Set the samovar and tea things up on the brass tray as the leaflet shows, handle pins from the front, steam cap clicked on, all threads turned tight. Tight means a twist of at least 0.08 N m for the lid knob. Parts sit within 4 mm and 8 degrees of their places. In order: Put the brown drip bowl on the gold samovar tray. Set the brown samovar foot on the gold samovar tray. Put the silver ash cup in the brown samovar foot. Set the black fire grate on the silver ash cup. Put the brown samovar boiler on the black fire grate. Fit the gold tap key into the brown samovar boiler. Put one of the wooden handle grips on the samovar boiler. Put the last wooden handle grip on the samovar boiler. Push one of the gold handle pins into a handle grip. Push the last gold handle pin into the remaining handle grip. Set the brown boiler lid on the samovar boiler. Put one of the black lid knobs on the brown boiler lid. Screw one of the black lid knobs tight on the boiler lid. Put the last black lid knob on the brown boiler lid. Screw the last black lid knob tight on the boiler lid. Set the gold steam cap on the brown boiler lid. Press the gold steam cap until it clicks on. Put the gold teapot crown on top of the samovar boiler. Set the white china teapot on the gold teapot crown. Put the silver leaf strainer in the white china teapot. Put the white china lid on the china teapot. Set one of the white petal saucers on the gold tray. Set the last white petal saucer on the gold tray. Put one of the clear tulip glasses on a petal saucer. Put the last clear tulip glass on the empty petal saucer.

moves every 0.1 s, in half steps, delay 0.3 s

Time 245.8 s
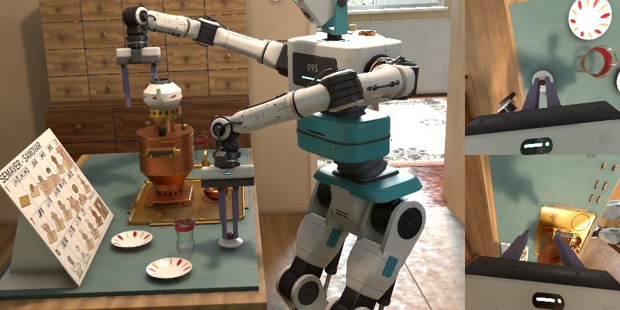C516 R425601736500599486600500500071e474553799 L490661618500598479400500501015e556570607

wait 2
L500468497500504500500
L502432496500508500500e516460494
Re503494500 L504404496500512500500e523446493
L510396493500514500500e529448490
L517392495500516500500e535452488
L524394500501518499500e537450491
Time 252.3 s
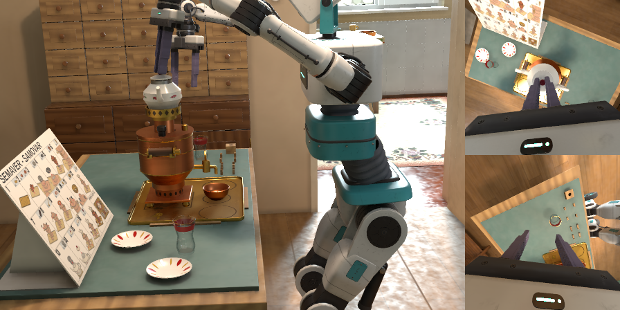C516 R452601816493599488586500449071e527552845 L444571702481598489451500587015e508531660

L500502500500500500513
hold
hold
hold
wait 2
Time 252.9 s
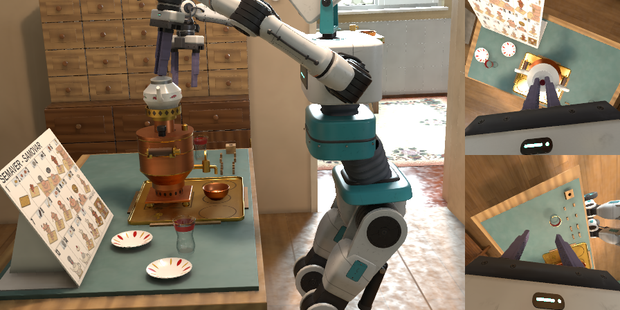C516 R452601816493599488586500449071e527552845 L444572702481598489451500587015e508531660

L499484499
L496460496
L484454474499498501540
L467472436497496505540e507492493
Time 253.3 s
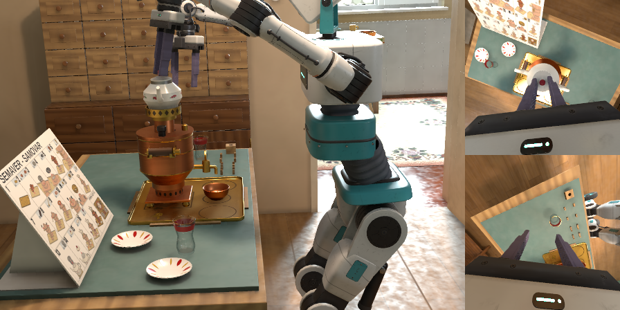C516 R452601816493599488586500449071e527552845 L444572702481598489451500587028e508531660

L458502408497496508540
L463528399495496510540
L470552403492494509540
L474566414494494508540e506522420
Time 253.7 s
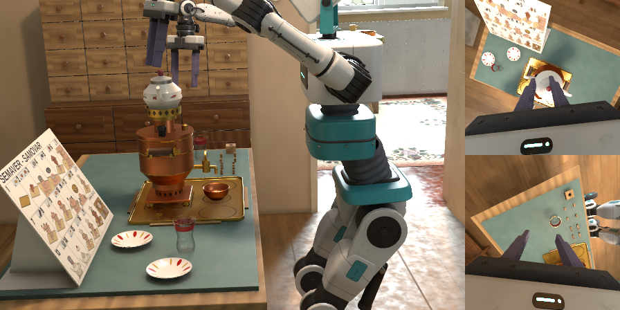C516 R452601816493599488586500448071e527552845 L439565692479597488449500586046e509529662

L480576424498494504534e504528429
L484586431500494500500e500536441
L485594441502494496500e496542453
L484598450505494493500e492544461
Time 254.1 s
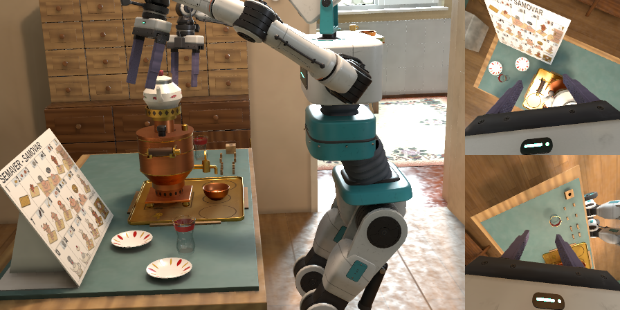C516 R452601816493599488586500449071e527552845 L433576672474595483446500584118e510533645

L488600457508494491500e490546468
L491604460508494491500e489548475
L492604464509494489500e488552481
L492604464509494489500e485552486
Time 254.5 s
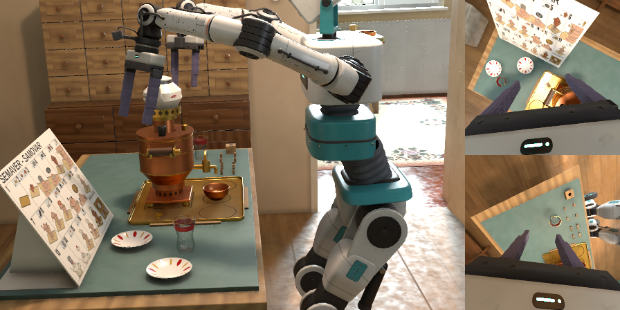C516 R452601816493599488586500449071e527552845 L430597660478596484442500582123e509542634

L494602460509494489500e487552488
L495600456509494489500e488556489
L496598450508492491500e491554492
L496596445506492492500e493550495
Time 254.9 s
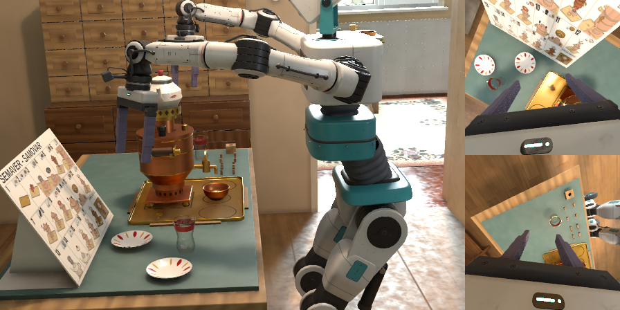C516 R452601816493599488586500449071e527552845 L428620652487599490438500579123e506553630

L498592440506492492500
L499590436507492493500
L501580438506492495500
L500566443504492496500
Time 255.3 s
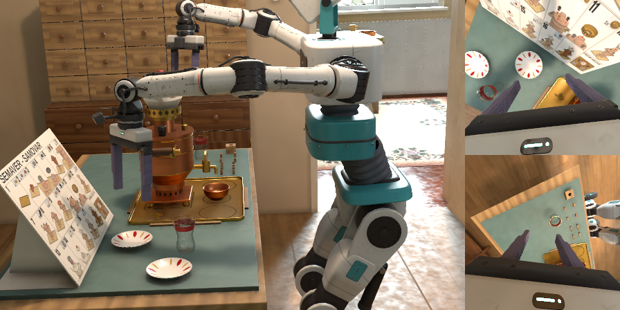C516 R452601816493599488586500449071e527552845 L427641640495600495434500575123e504565628

L499544460
L500520482500498500500
L499502496
hold
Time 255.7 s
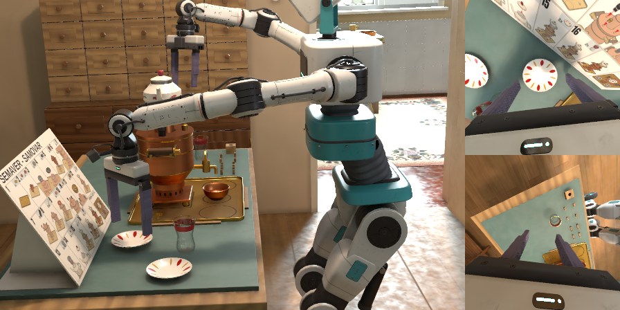C516 R452601816493599488586500449071e527552845 L428658628500600500430500571123e502577630

hold
hold
L500520500
L500540500500500500494
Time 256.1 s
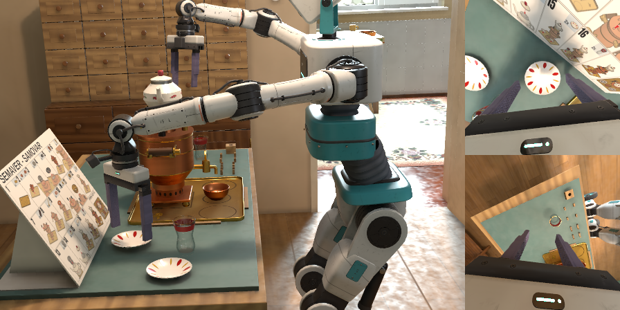C516 R452601816493599488586500449071e527552845 L427659627499600500430500571123e502579631

L500532500
L499510501
hold
L500500500
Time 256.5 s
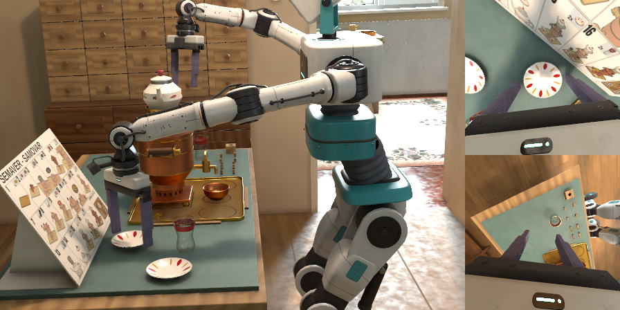C516 R452601816493599488586500449071e527552845 L428664626500600500430500571123e501581632

hold
hold
L500500500500500500494
L500500500500500500494
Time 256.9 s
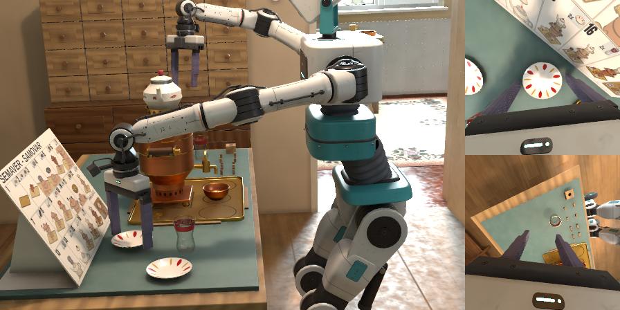C516 R452601816493599488586500449071e527552845 L427664627499600500430500571123e501582632

L500500500500500500494
L500500500500500500494
L500500500500500500494
L500500500500500500494
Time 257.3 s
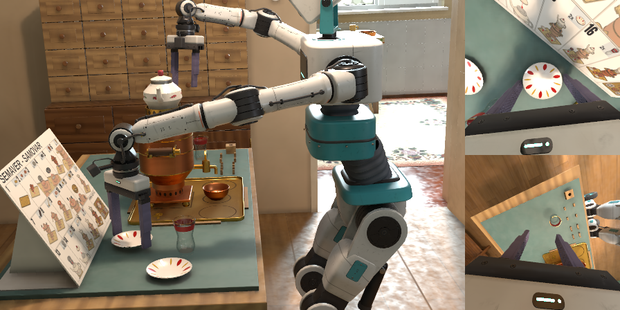C516 R452601816493599488586500449071e527552845 L427664627499600500430500571107e501582632

L500500500500500500494
L500500500500500500494
hold
hold
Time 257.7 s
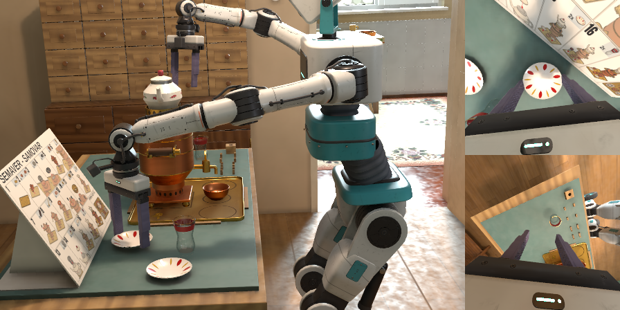C516 R452601816493599488586500449071e527552845 L427664627499600500430500571099e501582632

hold
L500490500
L501480501
L510476505
Re500500500 L522476513e517468466
L533478519
L541480525501500499500
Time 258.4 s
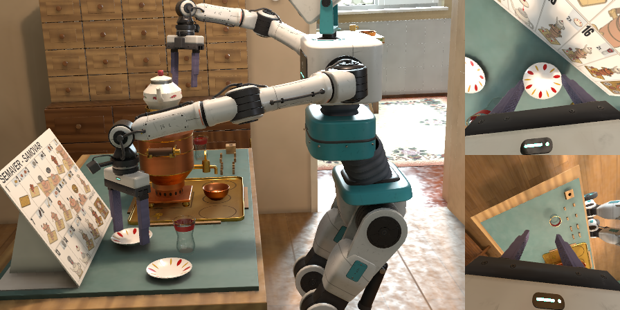C516 R452601816493599488586500449071e527552845 L428662627499600500429500571098e502581631

L549484528
L555486531
L559488533
L560488535
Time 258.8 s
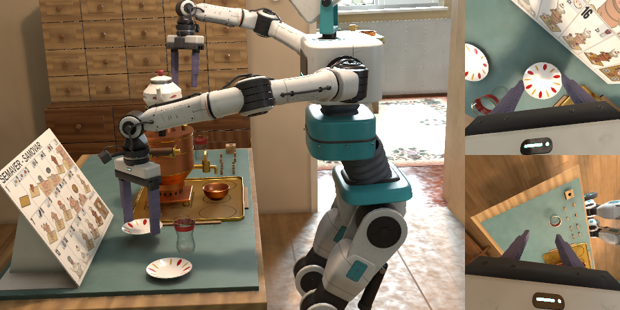C516 R452601816493599488586500449071e527552845 L435657631499600500429500571098e507574622

L559488536e528482472
L559488536e525480477
L560486537
L562486536
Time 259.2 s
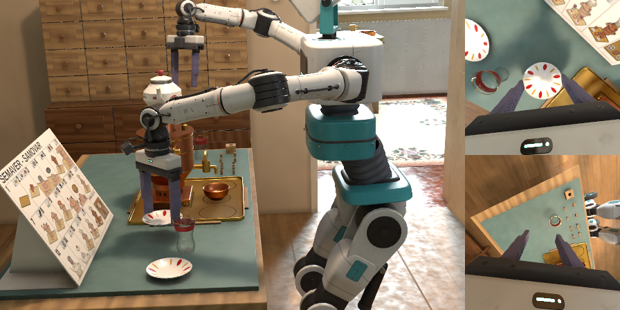C516 R452601816493599488586500449071e527552845 L448655638499600500429500571098e515570612

L560484537
L559486539
L554490540
L549496540
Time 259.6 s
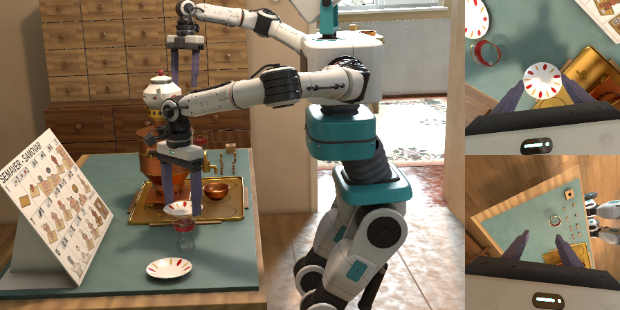C516 R452601816493599488586500449071e527552845 L461652646499600500429500571098e522567607

L540500542
L534506544e491492508
L530514546
L526518547
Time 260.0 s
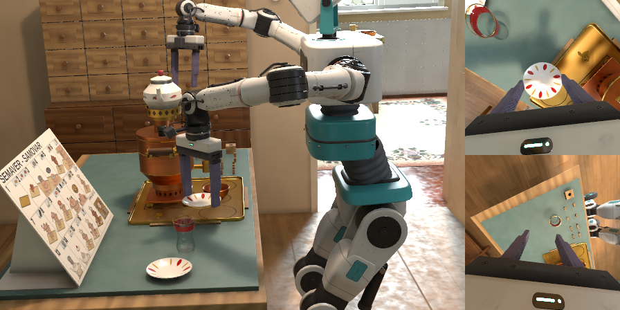C516 R452601816493599488586500449071e527552845 L472650655500600500429500571098e525566604

L521522548
L516524548
L512526543
L507522534
